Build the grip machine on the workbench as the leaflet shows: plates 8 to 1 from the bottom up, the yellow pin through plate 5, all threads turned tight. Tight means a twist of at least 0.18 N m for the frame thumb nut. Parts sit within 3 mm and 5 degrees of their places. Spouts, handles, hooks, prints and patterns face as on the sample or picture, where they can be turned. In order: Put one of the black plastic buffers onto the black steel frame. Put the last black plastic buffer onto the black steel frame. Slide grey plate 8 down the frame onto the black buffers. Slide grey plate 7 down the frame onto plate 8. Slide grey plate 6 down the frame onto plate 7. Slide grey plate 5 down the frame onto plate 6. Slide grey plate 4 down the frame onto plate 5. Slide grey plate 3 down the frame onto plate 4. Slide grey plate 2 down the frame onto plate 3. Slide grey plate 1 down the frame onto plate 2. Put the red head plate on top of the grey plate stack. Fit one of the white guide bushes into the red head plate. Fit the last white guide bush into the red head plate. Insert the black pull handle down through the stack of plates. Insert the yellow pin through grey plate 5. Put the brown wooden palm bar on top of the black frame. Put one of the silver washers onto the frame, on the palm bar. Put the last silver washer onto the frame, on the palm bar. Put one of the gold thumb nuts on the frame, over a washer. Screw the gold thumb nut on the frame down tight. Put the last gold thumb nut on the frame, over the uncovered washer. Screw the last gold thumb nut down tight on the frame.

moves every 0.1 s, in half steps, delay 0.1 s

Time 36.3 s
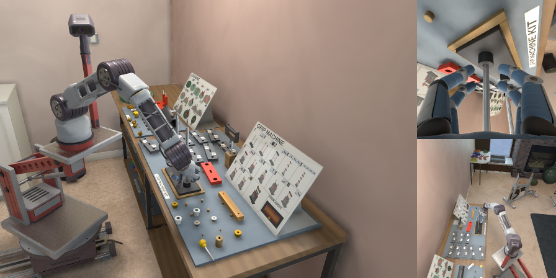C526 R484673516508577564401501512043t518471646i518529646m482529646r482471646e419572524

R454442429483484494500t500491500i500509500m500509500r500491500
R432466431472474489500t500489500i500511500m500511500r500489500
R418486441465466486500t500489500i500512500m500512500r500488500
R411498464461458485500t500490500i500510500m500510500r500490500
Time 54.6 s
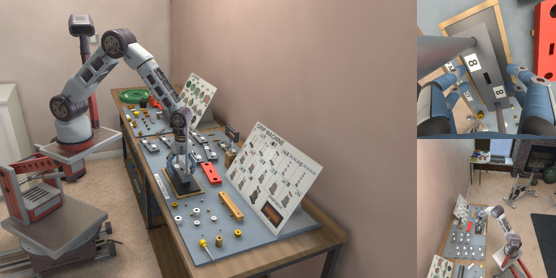C526 R477678534500600500600500507071t519457646i518543647m482544647r482457646e415548556

R503470493498500499500
R506474490496500499500
R509478486497500497500
R507484488496500499500
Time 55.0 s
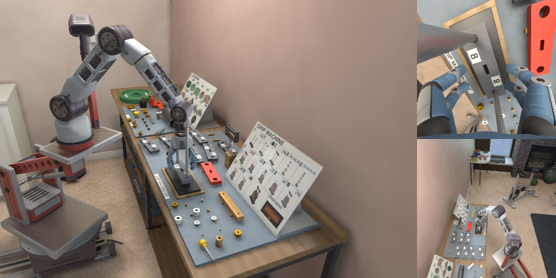C526 R478671533501600498600500507071t519457646i518543647m482544647r482457646e412545556

hold
R501498498
hold
hold
R517496511
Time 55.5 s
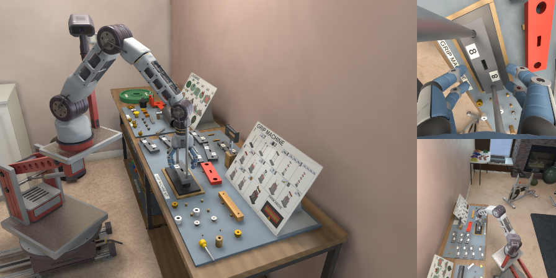C526 R479670531501600497600499507071t519457646i518543647m482544647r482457646e412545556

R536492522t500499500i500502500m500501500r500498500
R560486538t500497500i500504500m500503500r500496500
R578484547
R591486554
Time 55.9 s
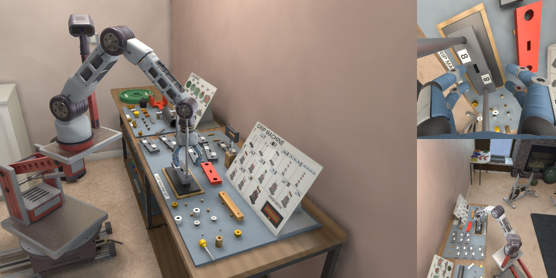C526 R486668536501600497600499507073t519456646i518544647m482544647r482456646e415547559

R587494559501498498500t500499500
R548500576m500501500
R503504593502496501500
R467504599
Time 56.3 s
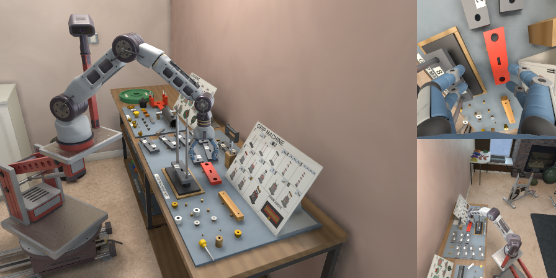C526 R502667549501600497600499508077t519454646i518547647m482546647r482454646e423553565

R448506596
R437506592503498499500
R435506591
R436506589502496501500
